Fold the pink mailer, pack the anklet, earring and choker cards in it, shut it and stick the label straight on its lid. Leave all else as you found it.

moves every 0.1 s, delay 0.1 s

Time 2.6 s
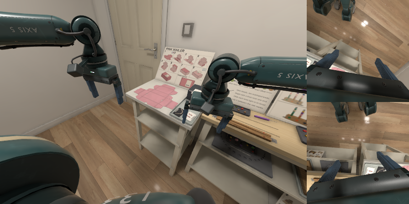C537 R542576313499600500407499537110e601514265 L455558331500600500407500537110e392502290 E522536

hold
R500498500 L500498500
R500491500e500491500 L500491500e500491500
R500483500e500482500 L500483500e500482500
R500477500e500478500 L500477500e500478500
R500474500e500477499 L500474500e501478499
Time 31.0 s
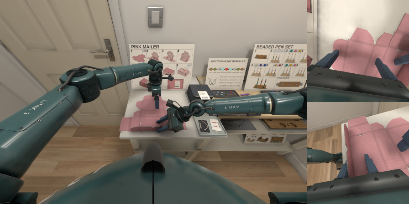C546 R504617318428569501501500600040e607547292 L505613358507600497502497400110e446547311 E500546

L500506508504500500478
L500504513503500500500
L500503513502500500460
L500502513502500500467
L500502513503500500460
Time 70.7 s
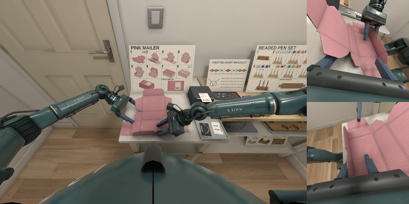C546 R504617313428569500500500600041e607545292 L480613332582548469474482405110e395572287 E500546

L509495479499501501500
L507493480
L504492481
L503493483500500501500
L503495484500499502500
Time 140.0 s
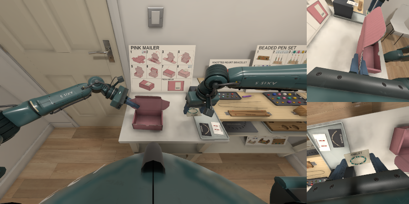C547 R544598326499599516400500495070e611526287 L481601337581558493494497400002e387563284 E500546

R451499490502504500500e461494529
R452500491502503500500e458496527
R452501493502502501500e455499524
R451502497501501501500e455500521
R450503500
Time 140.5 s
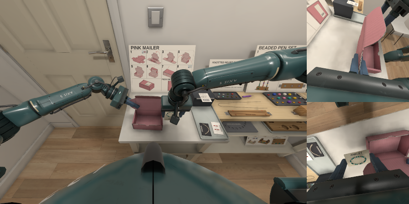C547 R517598320500598520400500501070e589524302 L481601337581558493494497400002e387563284 E500546

R450504501
R454504502
R472502501
R491501500
hold
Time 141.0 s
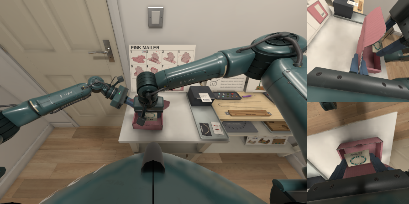C547 R493599321500598520400500501070e566525309 L481601337581558493494497400002e387563284 E500546

hold
R500500501
hold
R499504503
R496512509
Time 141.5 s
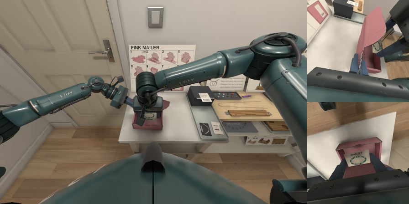C547 R493599321500598520400499501070e566526309 L481601337581558493494497400002e387563284 E500546

R495519511
R497523509
R499525505
R499526502
R500524500
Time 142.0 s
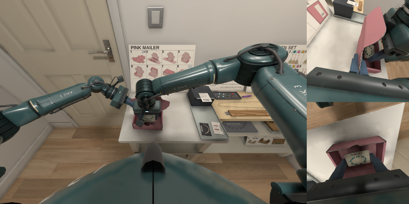C547 R492609325500598520400499501070e563532311 L481601337581558493494497400002e387563284 E500546

R500518500
R500511500
hold
hold
L500501500
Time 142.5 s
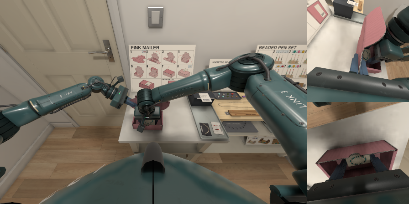C547 R491617325499598520400499501070e562537311 L481601337581558493494497400002e387563284 E500546

hold
R500500501500500500511
hold
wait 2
R500489499
R500469499
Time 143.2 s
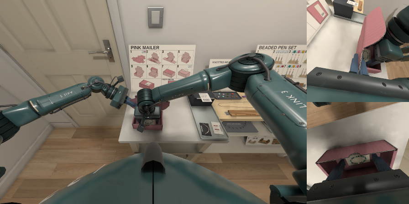C547 R492617325499598520400499501081e562537311 L481601337581558493494497400002e387563284 E500546

R503458495
R508460489
R519471487
R535484490e534484491
R546492494500501500481
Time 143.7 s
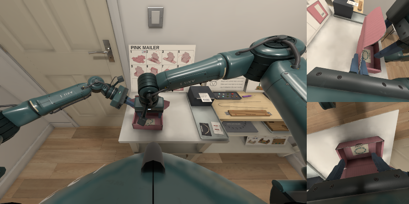C547 R496599321499598520400499501081e569526309 L481601337581558493494497400002e387563284 E500546

R549496495
R549499495499500499500
R549501496498500499500
R550502498498500500500
R550503499498500500500
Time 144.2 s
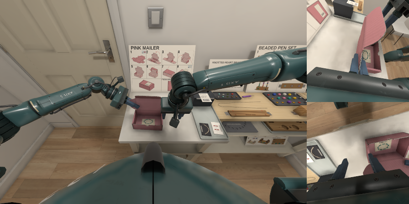C547 R522598318500598520400499502062e594524299 L481601337581558493494497400002e387563284 E500546

R549504498497500499500
R549504498
R550504499498500500500e535505461
R550504498498500500500
R549503498498500499500
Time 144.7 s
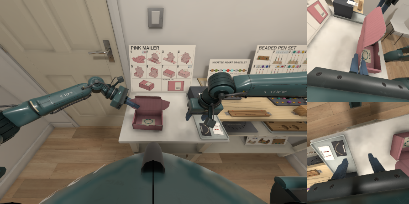C547 R549599317499599516400499501062e617528280 L481601337581558493494497400002e387563284 E500546

R549503499498500499500
R549503499498500500500
R549504499498500500500
R538503499498500499500
R518501499
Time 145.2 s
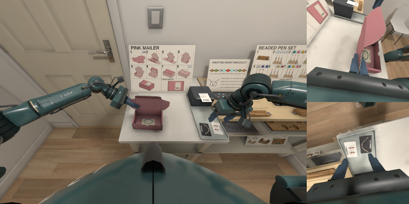C547 R576601317499599512400499501062e629534258 L481601337581558493494497400002e387563284 E500546

hold
hold
hold
hold
R500501501500508500521
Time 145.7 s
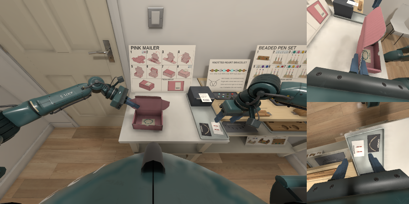C547 R581601316500599511400500501062e630534255 L481601337581558493494497400002e387563284 E500546

R500502501500516500500
R499503500500519500500
R499503499500519499500
R500502500500519499500
R500502500500519499500e497496507
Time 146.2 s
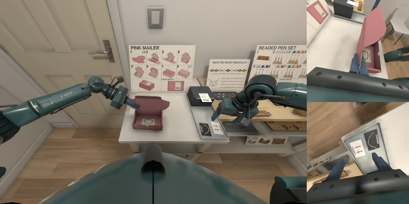C547 R580602316503599511404500527083e630534257 L481601337581558493494497400002e387563284 E500546

R500502500500518500500
R499502500500518500500
R499502500500519500500
R500502501500519499500
R500503500500518499500
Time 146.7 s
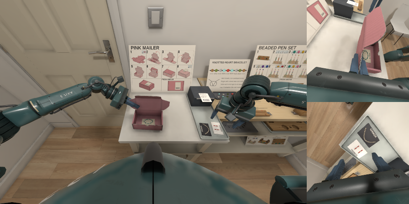C547 R580603316507599509419501559083e629533260 L481601337581558493494497400002e387563284 E500546

R500503500500518499500
R500502500500519500500
R499502500500519500500
R499502500500518500500e497496506
R500502500500518499500
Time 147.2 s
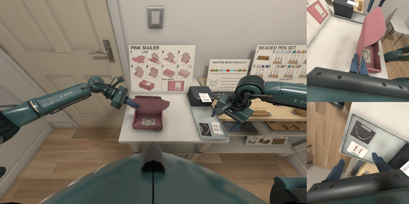C547 R580605316511599505445501583083e628533263 L481601337581558493494497400002e387563284 E500546

R500502500500518499500
R499503500500519500500
R499502500500519500500
R500502500500518499500
R500502500500518499500
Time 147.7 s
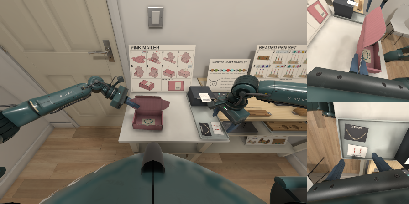C547 R580606316513599501477502597083e626532266 L481601337581558493494497400002e387563284 E500546

R499502500500519500500
R499502500500519500500
R500502500500517499500
R500502500500510499500
hold
